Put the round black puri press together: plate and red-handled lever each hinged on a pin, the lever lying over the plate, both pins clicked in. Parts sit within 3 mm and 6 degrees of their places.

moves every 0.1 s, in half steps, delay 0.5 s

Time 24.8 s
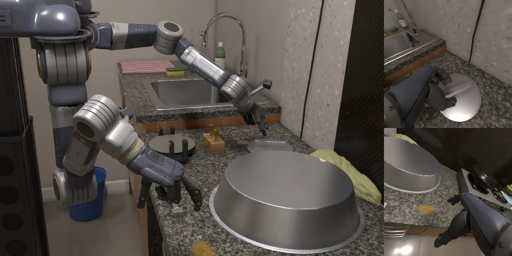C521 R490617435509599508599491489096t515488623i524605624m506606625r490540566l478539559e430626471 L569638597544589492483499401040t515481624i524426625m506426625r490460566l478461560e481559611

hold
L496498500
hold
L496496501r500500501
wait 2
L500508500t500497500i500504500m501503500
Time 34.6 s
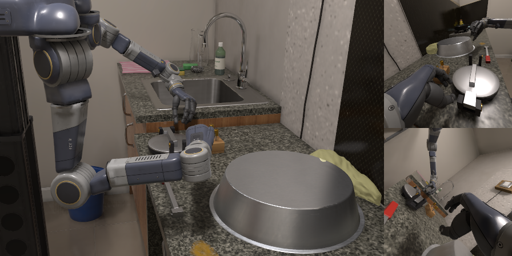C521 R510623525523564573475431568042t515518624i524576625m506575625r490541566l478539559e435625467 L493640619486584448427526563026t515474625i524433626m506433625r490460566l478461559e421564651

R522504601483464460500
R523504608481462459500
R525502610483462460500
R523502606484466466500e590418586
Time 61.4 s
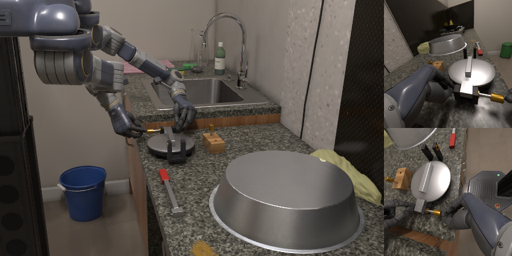C521 R455646614561560551516554418000t515542624i524551626m506552625r490540566l478539559e440577544 L491645620482585450433526569000t516457622i525449625m505451624r490459560l479460555e423568650

R508498499r500500497l500500498 L492498497
R512498499r499501498l500501498 L492498497i499504499m500500501
R518498500l500501499 L492498497
R522498501r500501500 L491500495t501489496i497510497m499506498
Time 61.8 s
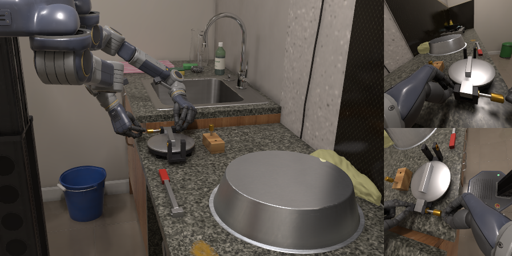C521 R456646614561560551516554418000t515545623i524550625m505552625r490540562l479540556e440577544 L491645619482585450433526569000t516457622i525449625m505451624r490459560l479460555e423568650

R526498501t501503498i501501500m500499499r500501501l500500501 L487500494t503477489i495516493m499512493
R528496501 L485500494t504472485i494519491m499514491r500499498l500500498
R532496502500502498500r500500501 L485500494i496520490r500499497
R534496502t501504499 L483502494498502502500i497521490l500499498
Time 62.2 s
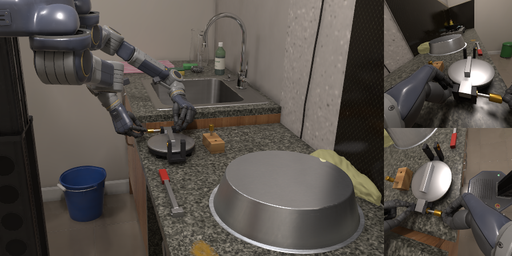C521 R457646614561561552516554418000t514542624i523549625m506553625r490541559l479541554e440577544 L491645620483585450433527569000t516457622i525449626m505451625r490459560l479460555e422568650

R528496501 L481500492t504474486r500499498l500499498
R526496501i501503501 L479500491r500499498
R526496501 L477500491i494520491
R526496501t501503499 L477500489
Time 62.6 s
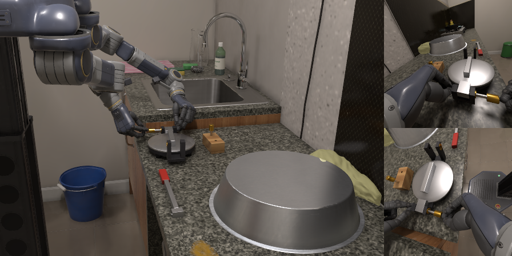C521 R459646615560561551516554417000t514542623i523547624m506552624r490541560l478541555e441577544 L491645620483585451432527569000t516453621i523448626m506454624r490458558l478460553e422568651

L479500489
hold
hold
R512496497t501503499 L489500491t503476487i495519491m498512492
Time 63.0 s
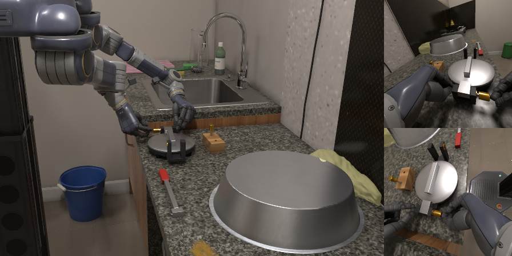C521 R463646615560561551515554417000t514542624i523548624m506552624r490541561l478541555e441577544 L490645620484585450432527568000t516452622i524449626m506454624r490457556l478459551e421568651

R504496497 L497500492t502479489i495518492m498511493
R497498494 L503500494t502481491i496516493m499510494
R493498493 L505498495t502483492i495514494m499509495
Ri501501501 L504498497t502484493m499508495
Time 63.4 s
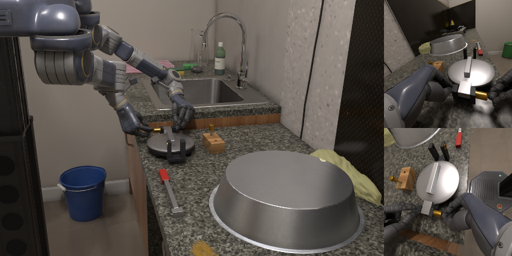C521 R463646615560561551515554417000t513542624i523547624m506552624r490541561l478541555e441577544 L490645620484585450432527568000t516453622i523449626m506454624r490457556l478459551e420567651

R497498496t500502499 Lt503485493i500513494m500506496
Lt502486494i501513495m499505496
Li499512495m499505496
R497498496 Lt501490496i497509496m501503498r500499499l500499499
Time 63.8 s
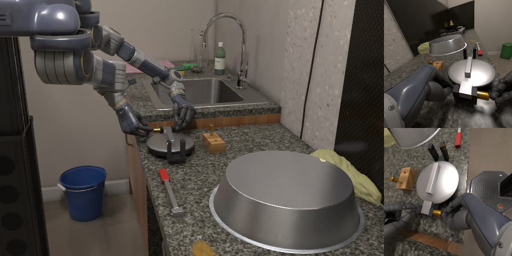C521 R462645615561560551515554417000t514542623i524551625m506552624r490541561l478541555e441577544 L491645620482585450433527569000t514453622i521448626m505454624r490457556l478459551e423568650

R487500488t499502500 Lt500499499i498504498m501499500r500499498l500499498
R478502479t499503500i499499500 Lt499504501i500502499m500497501r500500499l500500499
R470504464i499498499 Lr500501502l501501502
R466504445 Lm500498501r500502504l501501504
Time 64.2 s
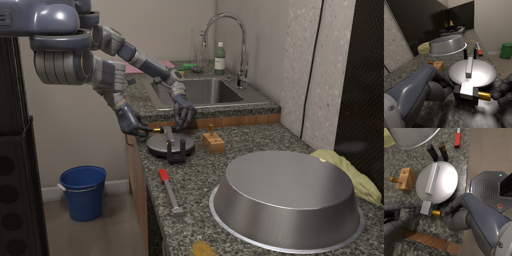C521 R461645615561560551515554417000t514543623i525551626m506552625r490541561l478541555e441577544 L491645620482585450433527569000t516452622i524449626m505454623r490457556l478459551e423568650

R471504428e559510479 Lt499504500r500501504l501501503
R478504419 Lm500498501l501501502
R492504420 Lr500500502
R507504428 Ll500500501
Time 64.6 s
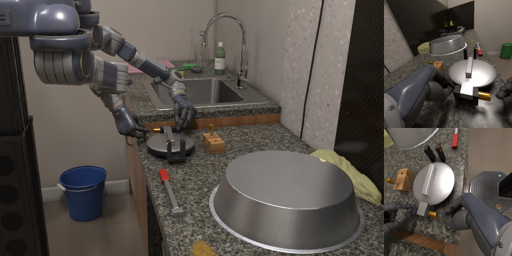C521 R457646611561560551516554417000t514543624i524550626m506553625r490541561l478541555e445578542 L491645620482585450433527569000t516453622i525447626m505452624r490457555l478458550e423568650

R517502446i499498500 Li499502500l500500501
R521502464
R516502482
R513500496i499498499 Lm499498501
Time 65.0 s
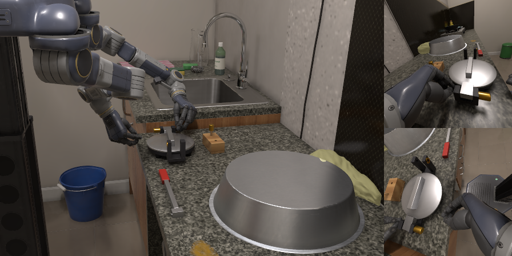C521 R453647595561560551516554418000t514543624i525550625m506553625r490541561l478541555e459581536 L491645619482585450433527569000t516455621i525448626m505452624r490458560l479460554e423568650

R510498499
R506498499t500503499 Lr500501500
R504498499
hold
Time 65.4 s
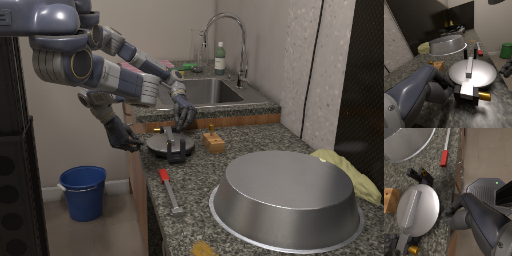C521 R457648587561560551516554417000t514543624i524550626m506553625r490541561l478541555e467583531 L491645619482585450433527569000t516455621i525448626m505452624r490458560l478460555e423568650

R494496497i499496499
R486496496
hold
R492500497i499499499
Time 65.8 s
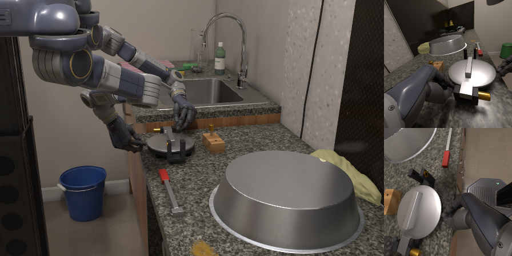C521 R459648587561561551516554417000t514543624i524550625m506553625r490541561l478541555e468583530 L491645620482585450433527569000t516456621i525449626m504452624r490459560l478460555e423568650

Lm501499500
hold
R496498498i501503501 Li499502499m501500500
R486492496t500497500i502507502m500504501r500500501l500499501
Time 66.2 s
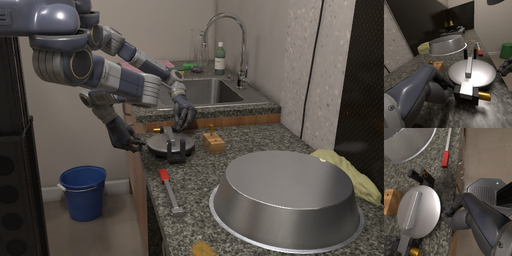C521 R457648587561560551515554417000t513543624i524549625m506553625r490541561l478541555e467583531 L491645620482585450433527569000t516456622i525449626m504451625r490459560l478460555e423568650

R477486491t500486501i502515502m500513501r500500502l501498503
R472472480503500504500t500478500i501521500m500515500r500501503l501499504
R478456465509502509500i500518499m500515500r500500503l500500504
R503442446519506523500t501490500i499512499l500500502e573492450
R529438429530510536500t501496500r500499502e604496408
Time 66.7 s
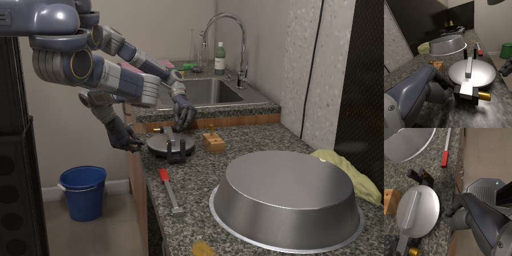C521 R457647587561560551515554417000t513542624i523549625m506553625r490541561l478541555e466583531 L491645620482585450433527569000t516457622i524449626m505451624r490459560l478460555e423568650

R542446419531514544500
R542460417530514548500
R540472418526514552500
R540482422520516553500t501500500
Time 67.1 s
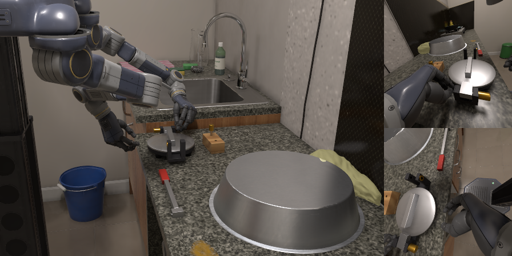C521 R452640582558561554512559420033t513522624i524570626m506570625r490541564l479539559e474582526 L491645620482585450433527569000t516457622i524449626m505451625r490459560l478460555e423568650

R540488424514518554500
R540492424508518553500
R542496424501520555500
R541500426495524554500
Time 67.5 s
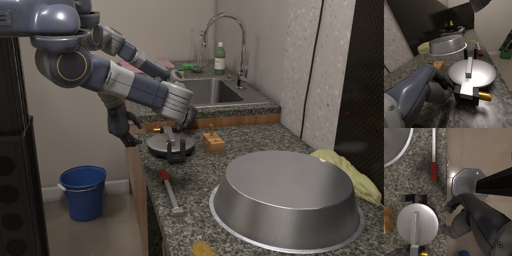C521 R460630565542565563481575436038t514520624i524573626m506573625r490540566l479539560e493587493 L492645619482585450433527569000t516457622i524449626m505451625r490459560l478460555e423568650

R542504424487526553500
R542508424482526550500
R542516423476528545500e486490452
R544526419471530541500e497474455
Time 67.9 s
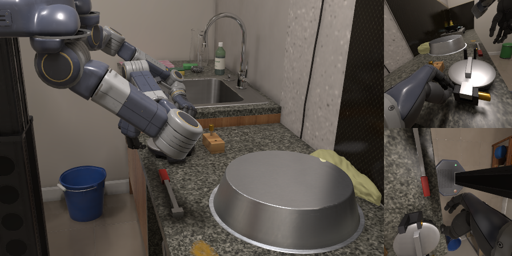C521 R468628549522572565444564447038t515520624i524573626m506573625r490540566l479539560e490594460 L491645619482585450433527569000t516457622i524449626m505451625r490459560l478460555e423568650

R542538421470532533500e501468460
R537548428471530525500e502472468
R527544447476522515500e502482480
R516528466485512506500
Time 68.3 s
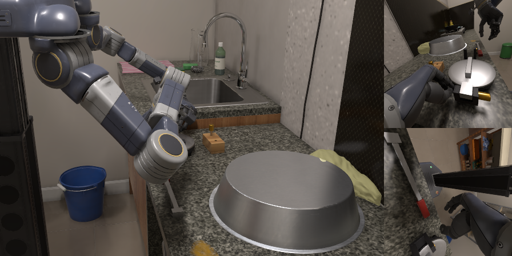C521 R476629532503583556415532457038t515520624i524573626m506573625r490540566l479539560e483596446 L491645620482585450433527569000t516457622i524449626m505451625r490459560l478460555e423568650

R506512483494504501500
hold
R496500498500500500500
hold
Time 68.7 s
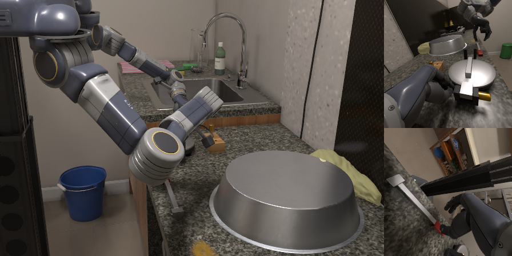C521 R485639515493593537403503474038t515520624i524573626m506573625r490540566l479539560e483591438 L491645619482585450433527569000t516457622i524449626m505451625r490459560l478460555e423568650

hold
hold
R500510502t500505501i500494500m500495500
R500520504
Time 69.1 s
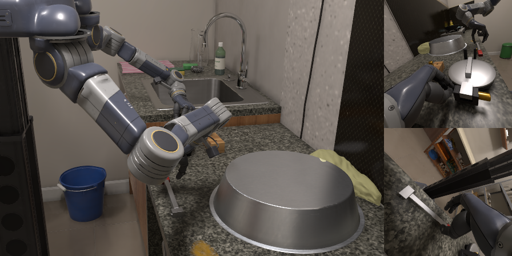C521 R486641512492594533403500477038t515520624i524573626m506573625r490540566l479539560e482591438 L491645620482585450433527569000t516457622i524449626m505451625r490459560l478460555e423568650

R498530504t500505500i500493500m500495500
R498534504t500506500i500493500m500495500
R499534506t500506500i500493500m500495500
R500530504t500506500i500493500m500494500
R498522502t500506500i500493500m500494500 Li499502499
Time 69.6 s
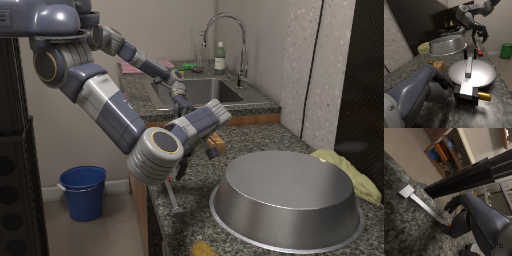C521 R486643513492594533403500477031t515523625i524569626m506569626r490540566l479539560e482591438 L491645619482585450433527569000t516457622i524449626m505451625r490459560l478460555e423568650

R498516502t500506499i500498499m500494499
Rt500501499m500494499
Rm500495500
Rt501509498i500495499m500498499
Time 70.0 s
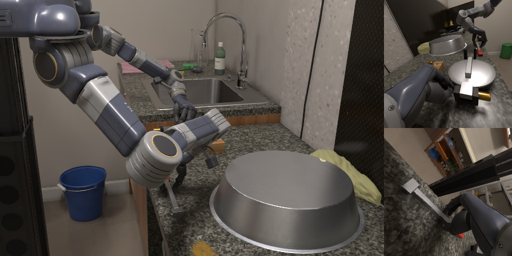C521 R486651514492594533403500477017t515530625i524561626m506563626r490540566l479539560e481594441 L491645619482585450433527569000t516457622i524449626m505451625r490459560l478460555e423568650

Rt502518495i499492498m500496497r500500497l500500498
Rt503523492i498489497m499492495l501500497
Rt502521493r500500497
Rt502520493r500500497l501501497
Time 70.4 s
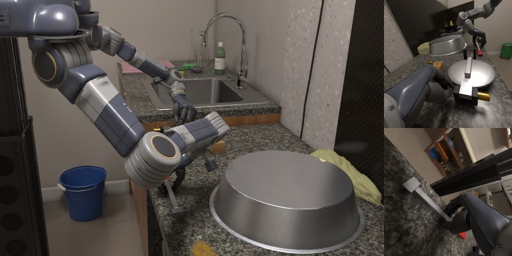C521 R486652514492594533403499477012t515531625i523559625m506557626r490540566l479539560e481595441 L491645619482585450433527569000t516457622i524449625m505451625r490459560l478460555e423568650

R504508502
R502496502m500490495r500500497l500500498
R501476504r500500497l500500498e508488497
R500442518t502516494m500492496l500500498e520476502
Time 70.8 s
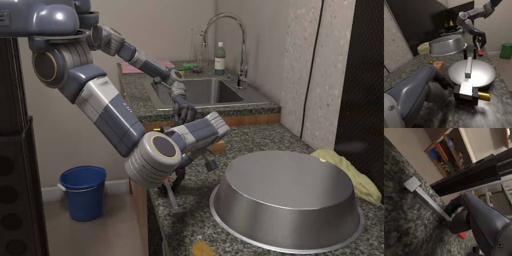C521 R486652514491594533403499477009t515534624i523558625m506558625r490540563l479539557e481595441 L491645619482585450433527569000t516457622i524449625m505451625r490459560l478460555e423568650

R496414534502500496500t501514496i499492497m499493497r499501498l500501498e530470516
R493402556502500496500t501515495i499491497e540468535
R495404576503502494500t502517494i498491497m499492496r500501499l500501499e548466556
R496422596503502494500t502519493i498490496m499491495r500501499l500501499e549468577
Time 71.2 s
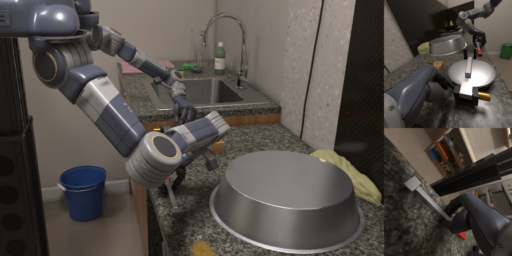C521 R486650515492594533403500477009t515534624i524558626m507558625r491540559l479540554e482594441 L491645620482585450433527569000t516457622i524449625m505451625r490459560l478460555e423569650

R495444610503502494500t503520493m499490495e545470592
R494466618503502492500i498489496r500501499e538472603
R493482622503504492500r500501499e527474608
R493492624503504492500e514476613
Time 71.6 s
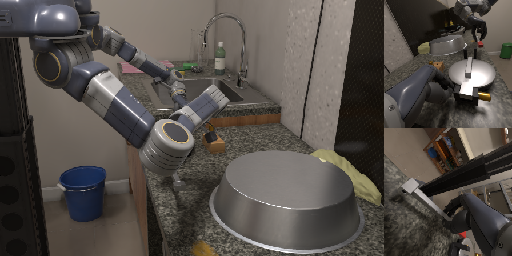C521 R486630527495594534403503478009t514534624i524557625m506558625r490541557l479541552e490587448 L491645619482585450433527569000t516457622i524449625m505451625r490459560l478460555e423568650

R495498624503502492500e504474615
R495504624503502492500e494474618
R497506623503502492500e481474619
R496512612503502492500e470476611
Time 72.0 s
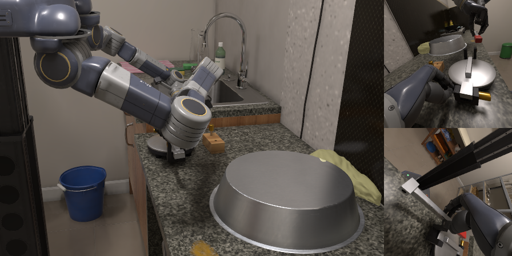C521 R485622553500594535402508480009t515534624i524557625m506558625r490542556l478542551e499580470 L491645620482585450433527569000t516457622i524449625m505451625r490459560l478460555e423568650

R496520596503502492500e464482600
R499528556e472494563
R502532516
R504522497
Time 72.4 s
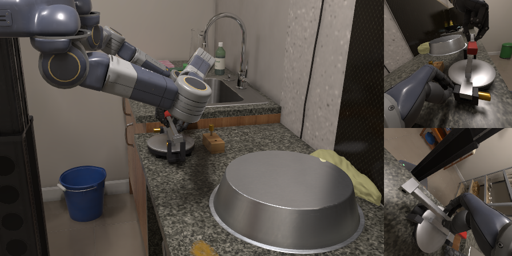C521 R485622580505593535403513481009t515534624i524557625m506558625r490543556l478542551e498575496 L491645620482585450433527569000t516457622i524449625m505451625r490459560l478460555e423568650

hold
hold
hold
R494500499494502497500
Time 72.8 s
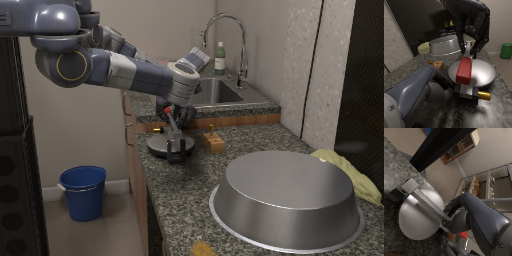C521 R484628595508593536403516482009t515534624i524557625m506558625r490543556l478542551e492573510 L491645620482585450433527569000t516457622i524449625m505451625r490459560l478460555e423568650

R492502499491504495500
R492504497
R497508496
R499508496
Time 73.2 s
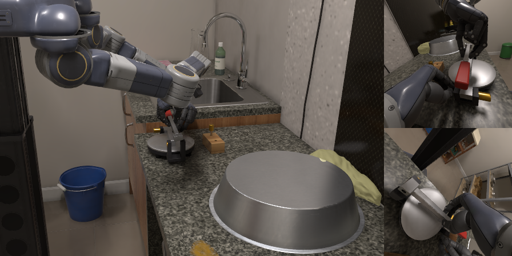C521 R485629594508593536403516482009t515534624i524557625m506558625r490543556l478542551e492574510 L491645620482585450433527569000t516457622i524449625m505451625r490459560l478460555e423568650

R499508496
R496506498
R492502497
R490500497
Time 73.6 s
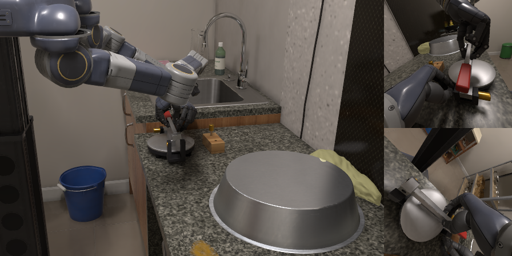C521 R484631595511594532403517483009t515534624i524557625m506558625r490543556l478542551e491573511 L491645620482585450433527569000t516457622i524449625m505451625r490459560l478460555e423568650

R491500495
R493502495500502504500
R499504496499502508500
R502506498499500512500
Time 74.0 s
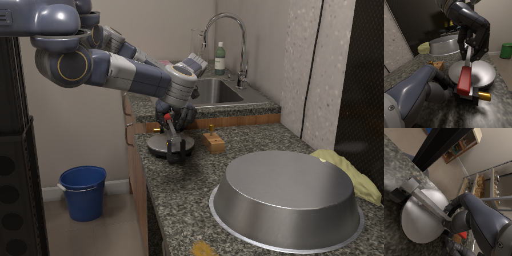C521 R483632594511594532403517483009t515534624i524557625m506558625r490543556l478542551e491574511 L491645620482585450433527569000t516457622i524449625m505451625r490459560l478460555e423568650

R506506499498500516500
R508508499496500516500
R506508499496500514500
R502506498499500508500
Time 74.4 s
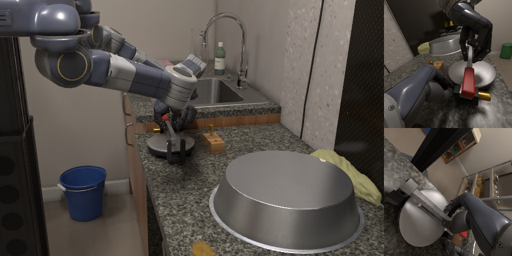C521 R482633594509594532402514484009t514534624i524557625m506558625r490543556l478542551e490575511 L491645620482585450433527569000t516457622i524449625m505451625r490459560l478460555e423568650

hold
R499500496
hold
Li500502499
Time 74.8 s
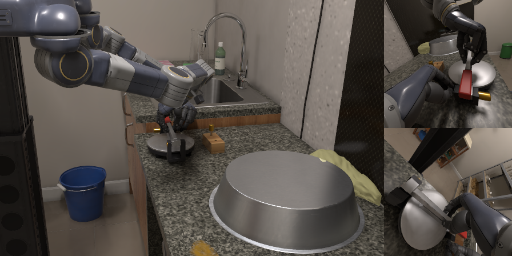C521 R484636594498596529401503483009t515534624i524557625m506558625r490543556l478542551e487575516 L491645620482585450433527569000t516457622i524449625m505451625r490459560l478460555e423568650

hold
R498500498t502515495i498491497m500493497 Li500502500
Rt501505499i499497499m500498499
R496502498t500499500i500501500m500501500
